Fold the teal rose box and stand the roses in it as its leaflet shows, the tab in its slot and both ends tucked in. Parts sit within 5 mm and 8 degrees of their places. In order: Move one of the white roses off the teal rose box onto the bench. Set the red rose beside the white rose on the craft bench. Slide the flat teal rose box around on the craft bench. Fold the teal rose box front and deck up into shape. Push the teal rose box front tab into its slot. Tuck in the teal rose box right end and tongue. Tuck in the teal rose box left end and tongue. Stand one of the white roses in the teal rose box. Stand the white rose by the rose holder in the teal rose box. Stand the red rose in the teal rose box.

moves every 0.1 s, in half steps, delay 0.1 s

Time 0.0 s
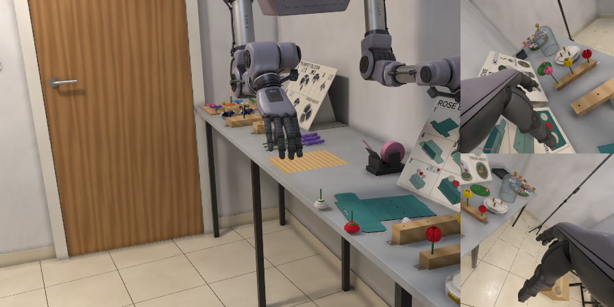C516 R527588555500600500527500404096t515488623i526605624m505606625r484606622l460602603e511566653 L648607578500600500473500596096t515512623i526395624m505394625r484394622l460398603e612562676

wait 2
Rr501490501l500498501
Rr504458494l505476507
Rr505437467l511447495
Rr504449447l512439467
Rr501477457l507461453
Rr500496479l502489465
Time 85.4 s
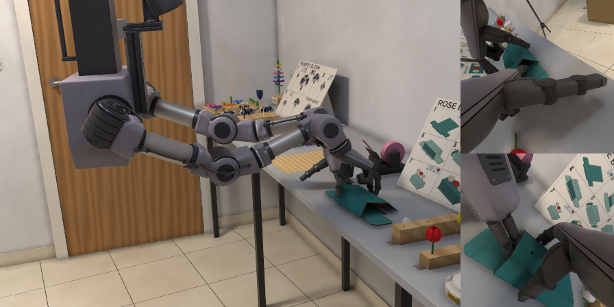C516 R585647627497599486595507529096t515487623i526602625m505606625r489540567l473537560e487619620 L576657661506599514476488596096t611492576i531353592m505341595r489462559l473464554e491607682

R490516499 Li499509510m500497495
Li499509511m500500499
Li499508511m500504506
Li499508511m500508511
Li499509512m500510513
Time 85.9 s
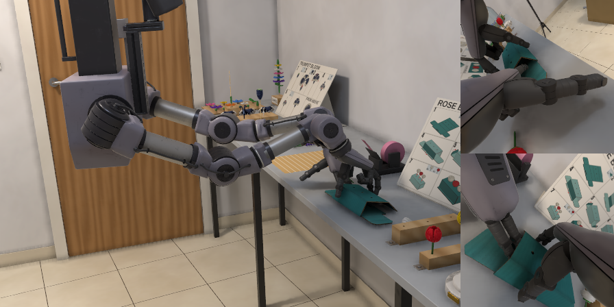C516 R585647627497599486595507529096t515487623i526602625m505606625r489540567l473537560e487619620 L576656661506599514476488596096t611492576i531352591m505341595r489462559l473464554e491607682

Li499509511m500510513
Li499510511
Li499510511m500508510
Li499510511m500504506
R486514496499498508500 L494508503511496506500i499510510m500500501
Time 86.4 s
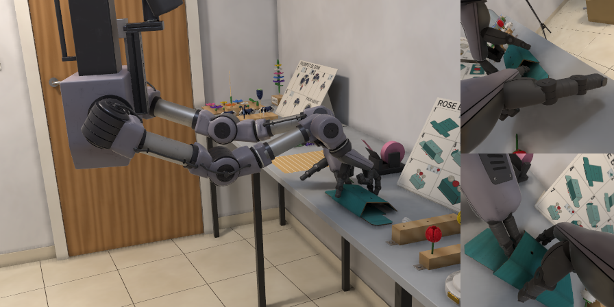C516 R585647627497599486595507529096t515487623i526602625m505606625r489540567l473537560e487619620 L577656660507599513477489597096t611492576i530355595m505344599r489462559l473464554e491607682

R483512494501498508500 L494506503513496506500m500496495
R479512493503500508500 L496504501513496506500m500496494
R479512493503500506500 L496504501513496506500i499509510m500496494
R478512495503498506500 L496500499513498506500i499508509m500496494
R478512495503498508500 Li499507508m500497494
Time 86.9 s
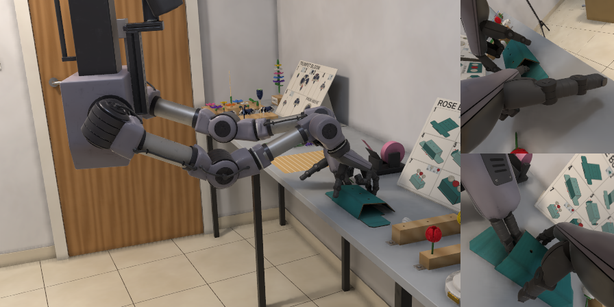C516 R582647625495599489595508529096t515487623i526605624m505606625r489540567l473537560e486621619 L576656661505598517477485596096t611492576i531354594m505340594r489462559l473464554e492604682

R478512497 L496500498512496504500m500497496
R478512497 L496498498m500498497
Li499507509m500499498
L496500498508496503500i499507509m500501502
Li499508510m500503505
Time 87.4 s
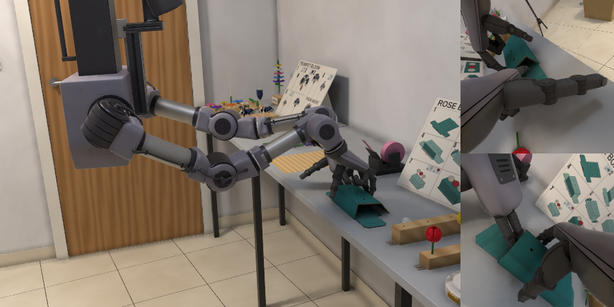C516 R581647624494599490595508529096t515487623i526606624m505606625r489540567l473537560e485622619 L576656661505598519477482596096t611492576i531353593m505339592r489462559l473464554e492603681

Li499509511m500506509
Li499508509m500506509
Li499504505m500505506
Li500498497m500502503
Li501496495m500498498
